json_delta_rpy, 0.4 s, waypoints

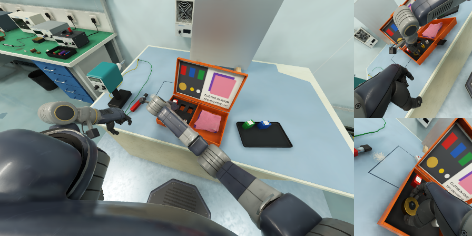R 500 188 42, 1 0 -100, 99 -15 1, 49, tips 15 14 125, 25 77 125, 6 78 125, -10 42 56, -22 42 50. L 298 339 142, 0 0 -100, -90 43 0, 33, tips 15 -14 124, 15 -80 126, 7 -44 74, -10 -40 66, -22 -39 59. Base. Camera 101 21 616, 55 16 -82, 28 -96 0

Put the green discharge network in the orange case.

{"right": {"position": {"x": 0.7, "y": -2.6, "z": 21.4}, "grip": 0.68, "thumb": {"thumb_x": 0.0, "thumb_y": -6.9, "thumb_z": 0.1}, "index": {"index_x": -1.0, "index_y": 9.0, "index_z": 0.0}, "middle": {"middle_x": 0.0, "middle_y": 9.0, "middle_z": 0.0}, "ring": {"ring_x": 0.1, "ring_y": -2.4, "ring_z": 5.7}, "little": {"little_x": 1.1, "little_y": -3.2, "little_z": 5.6}}, "left": {"position": {"x": 0.1, "y": 0.1, "z": -0.1}, "thumb": {"thumb_x": -0.1, "thumb_y": -0.2, "thumb_z": 0.0}, "middle": {"middle_x": 0.0, "middle_y": 0.7, "middle_z": -0.7}, "ring": {"ring_x": 0.0, "ring_y": 0.1, "ring_z": 0.0}, "little": {"little_x": 0.2, "little_y": 0.0, "little_z": 0.0}}, "base": {"forward": 0.0, "left": -0.1, "turn_left": 0.0}}
